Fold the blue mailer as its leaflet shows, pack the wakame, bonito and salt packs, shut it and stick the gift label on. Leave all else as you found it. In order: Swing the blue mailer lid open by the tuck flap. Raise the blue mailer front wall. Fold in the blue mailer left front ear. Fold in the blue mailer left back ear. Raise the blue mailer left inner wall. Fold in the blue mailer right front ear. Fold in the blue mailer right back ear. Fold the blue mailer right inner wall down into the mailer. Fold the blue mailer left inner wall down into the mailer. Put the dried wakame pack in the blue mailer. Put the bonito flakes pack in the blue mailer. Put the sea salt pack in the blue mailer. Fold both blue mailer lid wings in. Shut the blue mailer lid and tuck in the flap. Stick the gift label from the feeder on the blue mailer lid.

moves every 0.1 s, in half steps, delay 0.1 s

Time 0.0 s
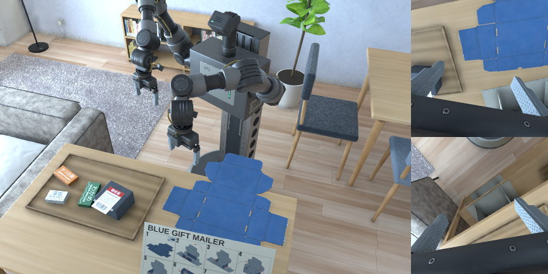C544 R432749567500600500577500436110e434647627 L480739468500600500577500436110e535671501

hold
R500494500 L500494500
R500480500e501482501 L500480500e499482501
R500464500e500464500 L500464500e500464500
R501454501e500454500 L501452501e500454500
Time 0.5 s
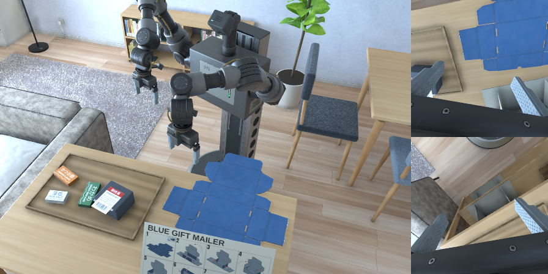C544 R432746567500600500577500436110e435646627 L480736468500600500577500436110e535669501

R501456501e500456500 L501456501e500456500
R500464500e497460497 L500466500e501462496
R499482499e496478496 L500482500e501478496
hold
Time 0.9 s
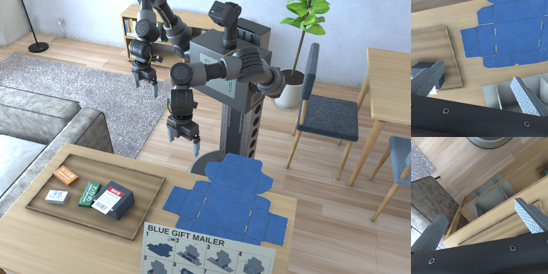C544 R432738567500600500577500436110e435637627 L480728468500600500577500436110e535660501

hold
hold
R501498501 L500498500
L501498499500502500500
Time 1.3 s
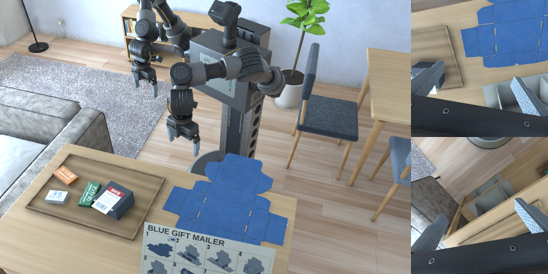C544 R432738567500600500577500436110e434636627 L480728468500600500577500436110e535659501

L509494478496524501500
L519488448490554501500e513484510
L528482423486580500500e514484509
L534480409483596500500e517496492
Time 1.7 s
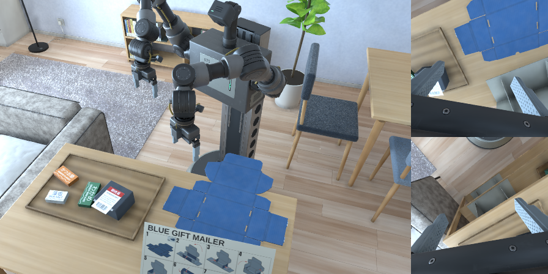C544 R432738567500600500577500436110e434636627 L482726461499600496558497419110e536658501

L536482402480604497500e522508479
L539488399477606494500e522514474
L539492399476604490500e519520471
L539494402476604487500e519526468
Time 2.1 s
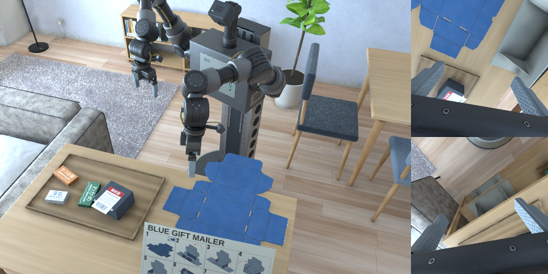C544 R432738567500600500577500436110e434636627 L490723440494599484487483402110e540659498

L539496405473604484500e519528465
L539498405471602481500e522530465
L540502403469602477500e520532466
L541504405469600474500e519532468
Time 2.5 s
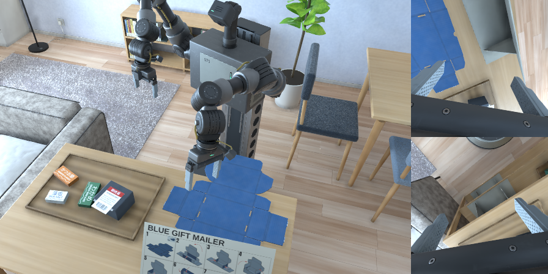C544 R432738567500600500577500436110e434636627 L498722420489595472422474443110e544665491

L540508406468600470500e519534468
L540512409468596467500e520536469
L534514423472582471500e520532472
L527512441478562477500e516526479
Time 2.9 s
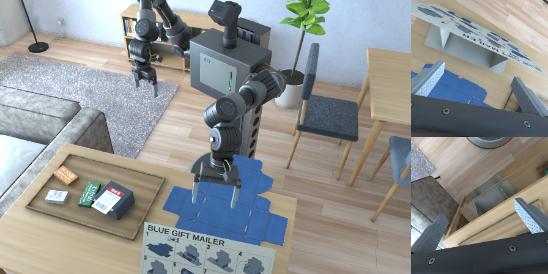C544 R432738567500600500577500436110e434636627 L507725401486591460401490513110e547672485

L516508465485538487500e513516485
L506502486e507508493
L499498499e504500499
L499498501500500500500e499498501
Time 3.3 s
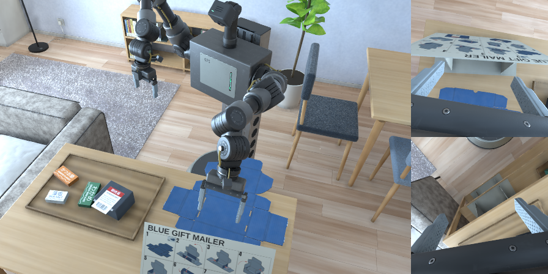C544 R432738567500600500577500436110e434636627 L510726394483588456407500536110e550676482

hold
hold
hold
B500500496
B500500488
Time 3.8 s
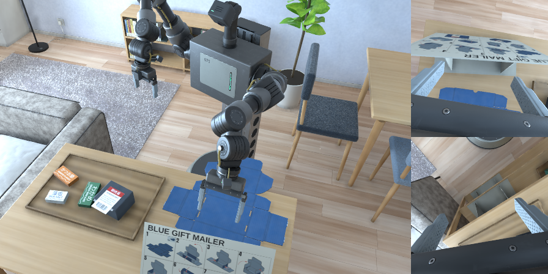C544 R432738567500600500577500436110e434636627 L510726395483588457407500536110e550676482

B500500477
L494500503 B500500466
R497500503 B500500457
R499500504 B500500448
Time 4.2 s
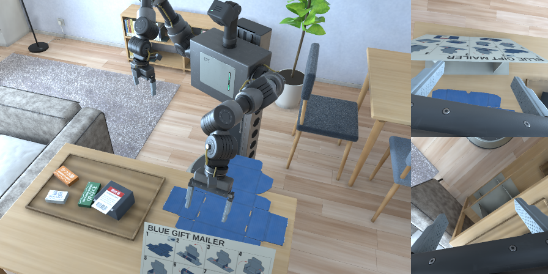C544 R429738573500600500573500432110e435636633 L497726396480588458409500541110e542676481

L499498501 B500500440
R500500503 L499498501 B500500433
L497498503 B500500427
B500500423
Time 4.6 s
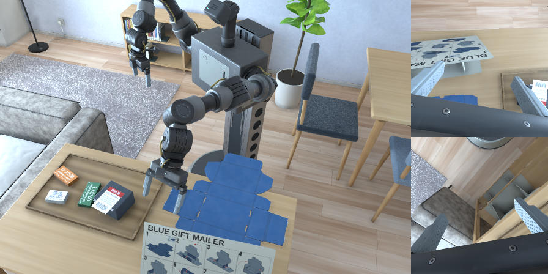C544 R424738592500600500560500420110e439636650 L459726406473588462417500556110e518676482

B500500419
B500500417
B500500419
B500500418
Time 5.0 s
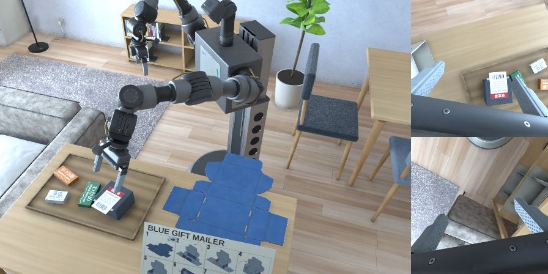C544 R421738619500600500540500408110e450636671 L412726430465588469433500574110e487676490

B500500421
L500500500 B500500425
B500500430
B500500436
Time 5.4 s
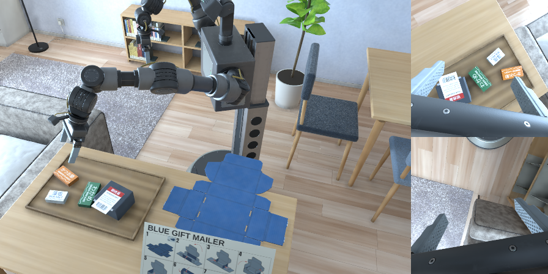C544 R425738646500600500517500402110e465636690 L372726464459588478452500588110e459676505

B500500443
L503498497 B500500452
B500500460
B500500470
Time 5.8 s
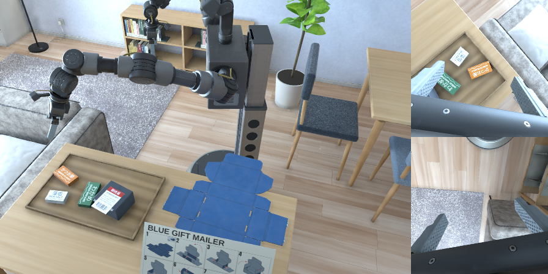C544 R431738664500600500500500400110e479636701 L348726494456588485468500595110e441676519

R500500497 L501500496 B500500481
B500500491
R499500496 L503500494 B493500498
B480500501
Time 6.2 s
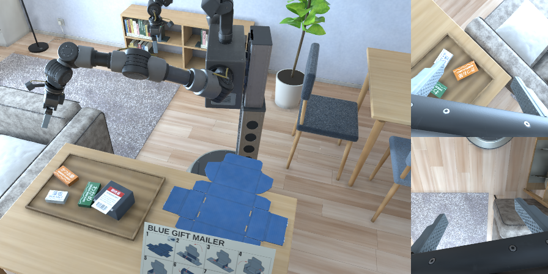C544 R435738671500600500494500400110e484636704 L341726506455588488474500596110e435676525

B464500501
B452500500
B445500500
R507496502 L507494502 B446500501
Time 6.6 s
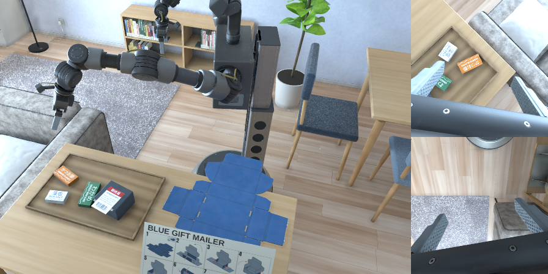C544 R447739670500600500494500400110e497636703 L354727505455589488474500596110e448676524

B453500501
B467500500
B483500500
B495500503
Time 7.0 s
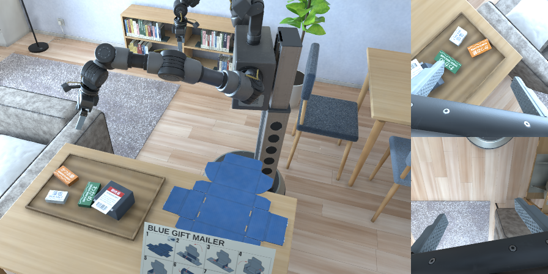C544 R468738668499600500494500400110e516636702 L375725503454588488474500596110e468676523

B500500508
B501500516
B500500525
L506496494 B500500533
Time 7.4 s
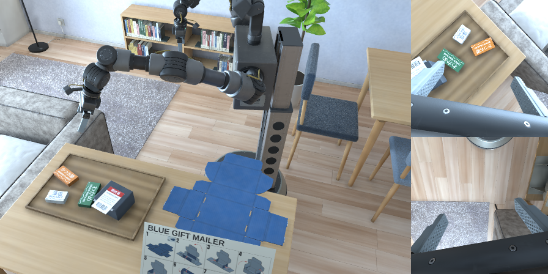C544 R467738667500600500496500400110e516636701 L377726500455589487471500596110e471676521

R503498497 B500500539
R499500499 L500500497 B500500546
L499502499 B500500552
R500500497 B500500558
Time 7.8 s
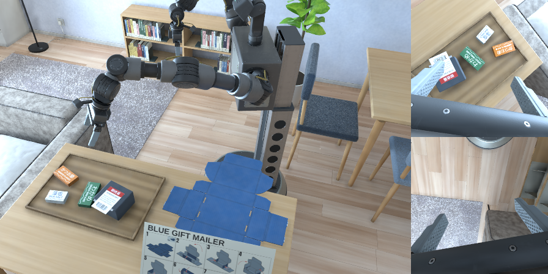C544 R462738654500600500508500400110e506636694 L392726478457588482461500592110e483676510

L504498499 B500500564
B500500570
L503500497500498500500 B500500574
B500500578
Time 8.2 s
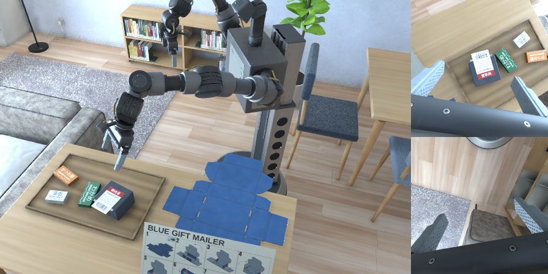C544 R457738634500600500526500403110e493636681 L421726448461588474444500583110e504675495

B500500579
B500500582
B500500584
L503498500 B500500587
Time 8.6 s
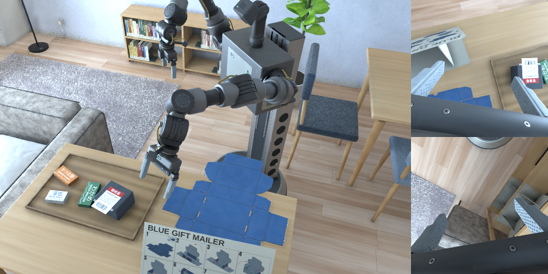C544 R455738607500600500548500412110e479636661 L464726417469589466426500567110e533676484

B500500586
B500500584
B500500585
B500500582
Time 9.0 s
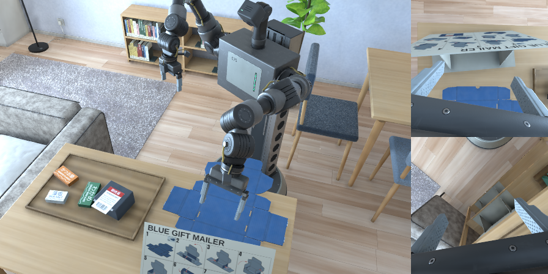C544 R461738578500600500568500427110e471636637 L517726397478589459411500547110e568676479

B500500579
B500500575
L499498501 B500500572
B500500566
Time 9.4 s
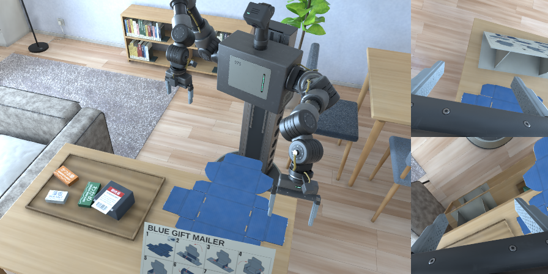C544 R472738554500600500583500445110e468636613 L570726391488588455403500524110e600676482

L497498503 B500500562
B500500556
L499500501 B500500549
R499500501 L497500500 B500500542
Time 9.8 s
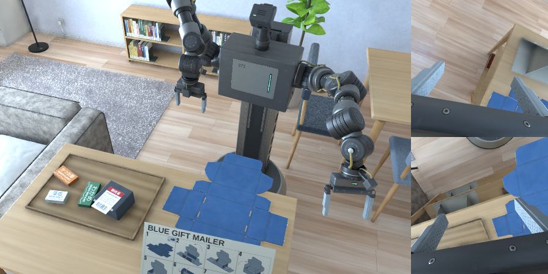C544 R485738537500600500592500461110e470636595 L611726395497588453400500506110e623676490

B500500535
B500500527
L497498500 B500500520
R499500501 B500500512
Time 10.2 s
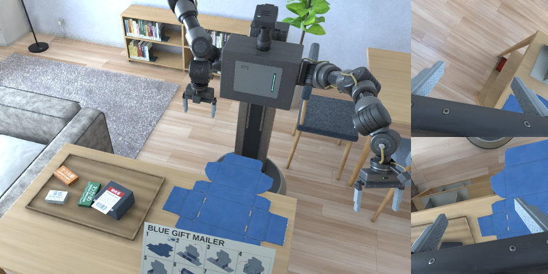C544 R494738529500600500596500471110e473636584 L634726401502588453400500495110e636676497

R497500503 L494500500500502500500
hold
hold
hold
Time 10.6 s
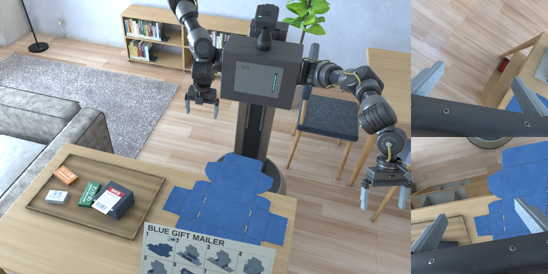C544 R496738527500600500596500474110e473636582 L638726402502588453400500494110e638676498

hold
R501500499500502500474 L500502500500500500474
R499504493499508499500e483510491 L494508506501504501500
R496508484497516497460e465520481 L487514512500508503460
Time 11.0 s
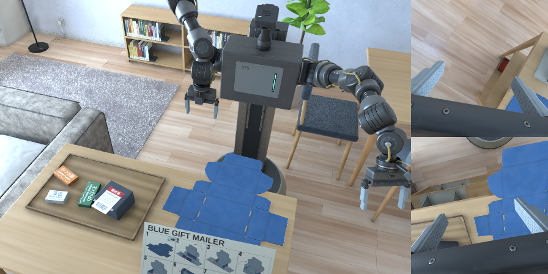C544 R496738527500600500596500473110e473636582 L638726402503588453400500494110e638676498

R495514477497524494466e457528475 L481518515500512503465e544500508
R496514473496528493460e457532472 L477522519501514504460e545508504
R498516472496528493473e458534474 L477524519501516504473e544514502
R496516470496530493466e459536472 L477524519500516506466e545516504
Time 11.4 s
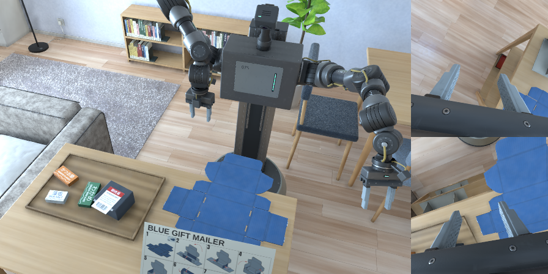C544 R495740523503600498591496459054e465641578 L634730405497589454400498502056e646676499

R495514472497530494500e462536472 L478524521501514507500e541518502
R495514472496528496472e464536474 L478524521503514506471e538520502
R495516472494528494500e464536474 L478524521501516504500
R495518469496532493500e461542474 L477528522500516506500
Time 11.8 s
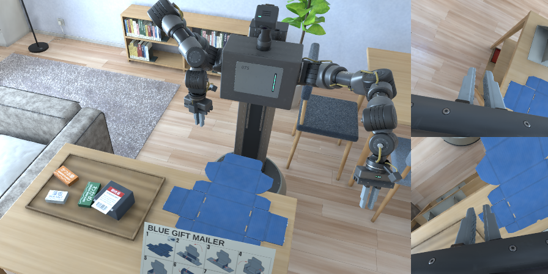C544 R494744517507600494580491440006e457649572 L629735409489589455401494513007e655680500

R494526459496546487500e454558467 L468536531500520508500
R490536443496562482500e454566464 L458546540498528510500
R487548426498582474500e457570464 L447558554498536513500
R485558415499596467500e458576465 L438570568495542515500
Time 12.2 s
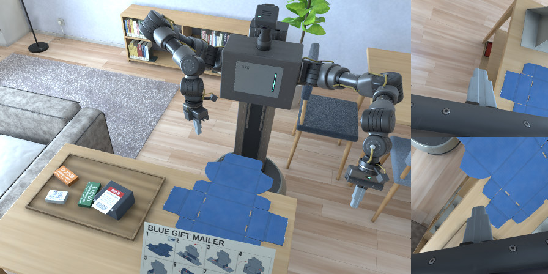C544 R493749508513598488554483418000e448660565 L623743416478587457405489528000e665684502

R483564413502602462500e455584468 L433578578493546518500
R482564415504602458500e457588472 L432576582491546520500
R483564419506602455500e458590477 L435572588491546520500
R483564425511600451500e461594482 L437570591488544520500
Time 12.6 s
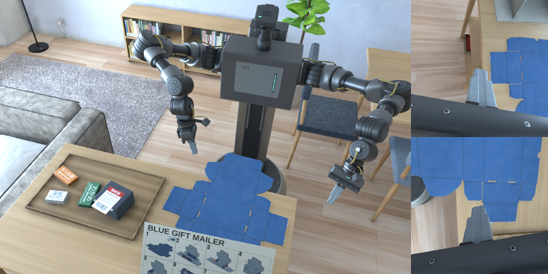C544 R489762490525594476482480404000e440677558 L609758431456582463419481556000e679696505

R483564430514596448500e463596488 L442568595487542521500
R483566433517594445500e468602489 L446568599485540522500
R486564439519590442500e472602494 L449560599485538522500
R485568445522588437500e477604497 L453560604484536521500
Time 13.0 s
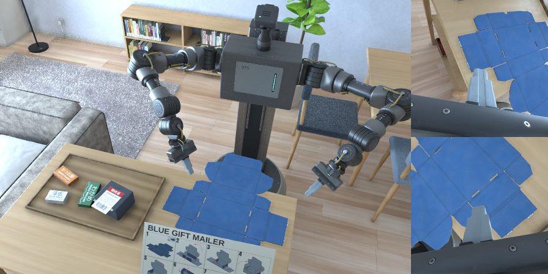C544 R486776475537585464421509440000e432697554 L597772450435571472443479579000e689708509

R487570449525586434500e479604504 L456558607483534519500
R488568456527580435500e489602505 L460554608483530519500
R491560464524566444500e493592507 L464554612484528521500
R495544474516548456500e496566510 L468550614484526521500
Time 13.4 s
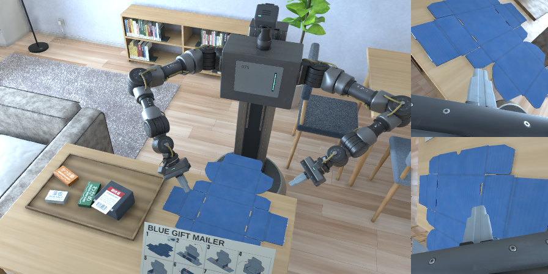C544 R482791464548574452416554501000e429719554 L587784473421558482466483593000e694720513

R499522487509526475500 L472548615483524519500
R500506497502510490500 L475546618484522518500
L478544618484520518500
R500500500 L479540614486518517500e494556508
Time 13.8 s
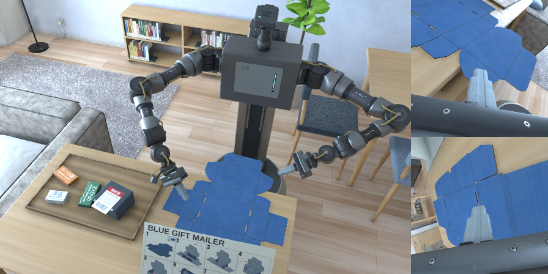C544 R482797461551568447432570523000e428728555 L581794497411545490485491598000e696732516

L484534596488516514500
L487526570491512511500
L492514541
L498504516
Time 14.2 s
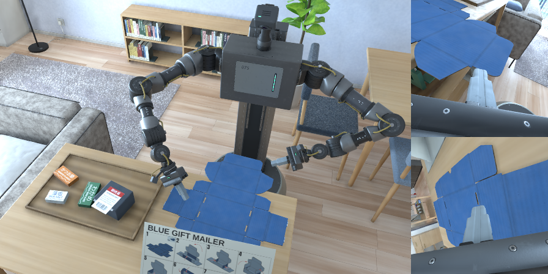C544 R482797461551567446432570523000e428728555 L577802517406535497497499600000e695742518

hold
hold
R499528499 L497518500
R497554497 L494536500
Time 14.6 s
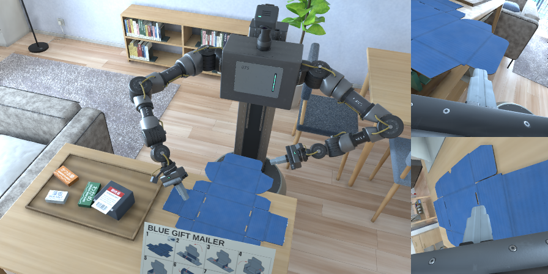C544 R482797461551567446432570523000e428728555 L577802519406534497497500600000e695744518

R497554500 L492550500500502500500
R500534500 L487554501
R501530501 L480546505
R500532500 L470534509e465534484
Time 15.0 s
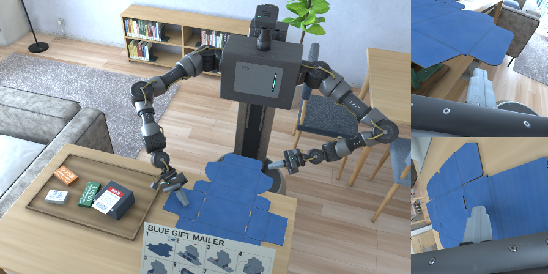C544 R481806460551567447432570523000e430734554 L575811519406534498498500600000e691750517

R499526501 L459518512e461530479
R499524501 L450510515e458530479
L453504512e464524482
L464498509
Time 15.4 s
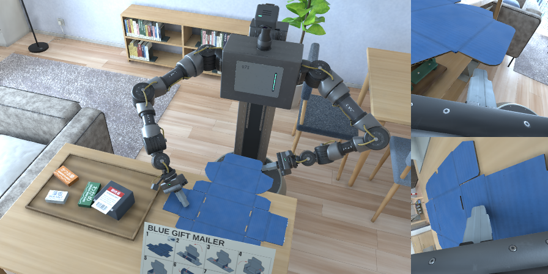C544 R481808460551566445433571522000e430736554 L567816522406534498498500600000e683756513

L480480505
L492458500
L496432493
L496410487
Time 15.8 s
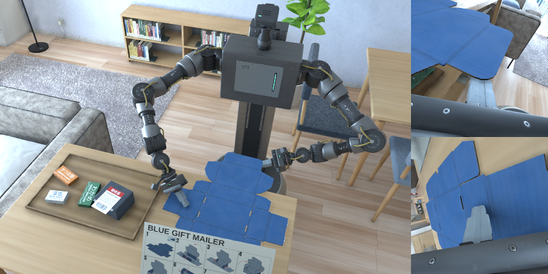C544 R481808460552566445433571522000e430736554 L563812523406534498498500600000e681757511

L492392477e515426480
L487378463e509410475
L480370447e501398472
L476370432500498500500e495394474
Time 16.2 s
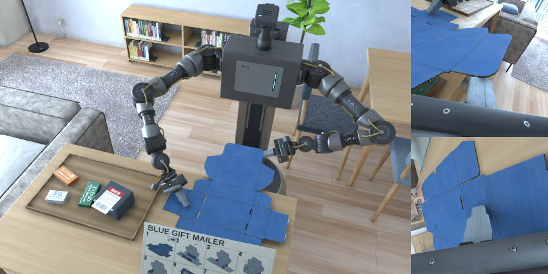C544 R481808460552566445433571522000e430736554 L561790519406534498498500600000e684742507

L469378413500494500500e485398476
Re504506496 L465390398500490500500e476404478
L460404383500486500500e471418478
L456416373500482500500e462432478
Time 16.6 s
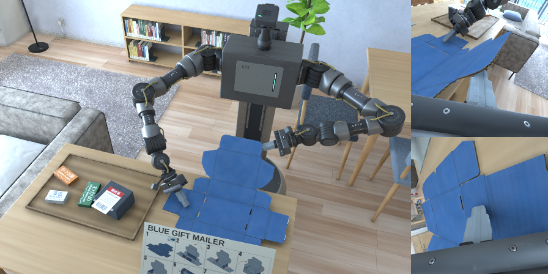C544 R481808460552566445433571522000e430736554 L556764503406534494494500600000e681721502

L453434362501480501500e451450475
L450454356501480501500e443464472
L450476353500478500500e434480469
L449494352500476500500e427496468
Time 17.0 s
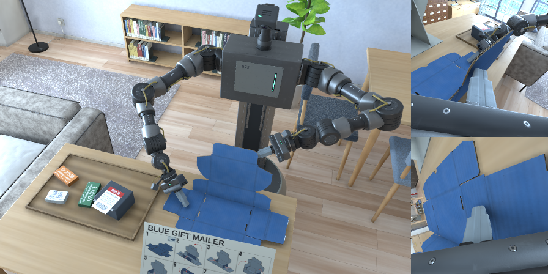C544 R481808460552566445433571522000e430736554 L546750476408534483481500598000e670710497

L452516358500476500500e421514467
L453532362500476500500e417526469
L457546372499476499500e418534473
L461558385499476499500e420544477
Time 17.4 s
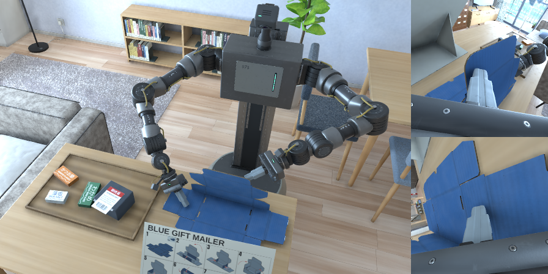C544 R481808460552566445433571522000e430736554 L536750446412534468466499594000e654711490

L465568400500478500500e425550483
L469572413500480500500e428550486
L477566433499484499500
L487548457499490499500
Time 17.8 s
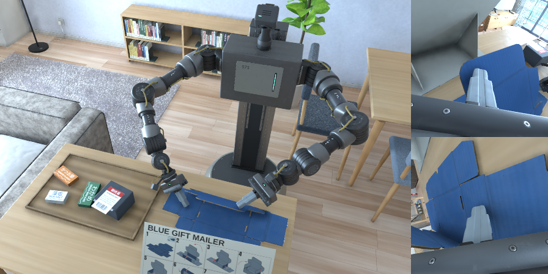C544 R481808460552566445433571522000e430736554 L529762425417534455452499588000e638720486

L510512499500500500500
L532476539500508500500
L550448563500514500500
L559440573500518500500
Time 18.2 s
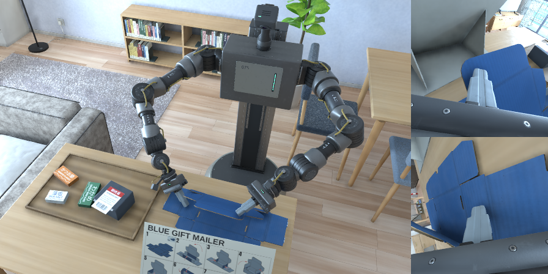C544 R481808460552566445433571522000e430736554 L530764424418534454451500587000e639721487

L572444569501518499500
L587454558501518499500
L601468541500516500500e604472542
L610480528500514500500
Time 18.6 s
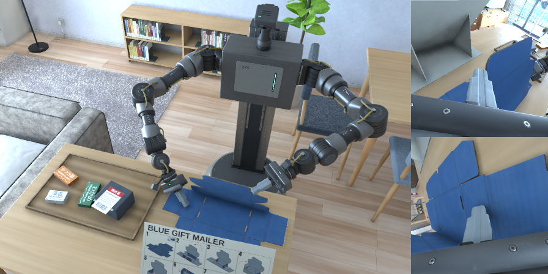C544 R481808460552566445433571522000e430736554 L545751439413534464461500592000e660713492

L597488517501510499500
L575494511501508499500
L538500505
L511504500
